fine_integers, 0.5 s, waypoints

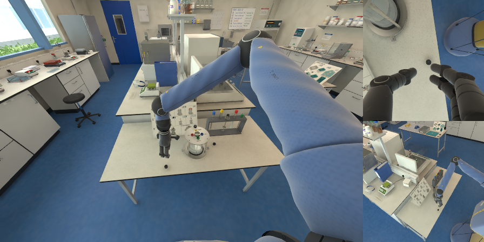R 636 26 972, 0 0 -100, -96 28 0, 31, tips 0 -28 176, 15 26 178, -15 26 178. Base. Camera 142 -14 1646, 76 -9 -65, -12 -99 0
63630,2589,97164,18786,-25172,19,3111,0,-2750,17617,1517,2613,17765,-1517,2609,17797,0,0,0

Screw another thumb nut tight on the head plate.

61847,4530,85832,21942,-22460,-85,3115,0,-2761,17615,1517,2622,17759,-1517,2653,17795,-3,-3,1
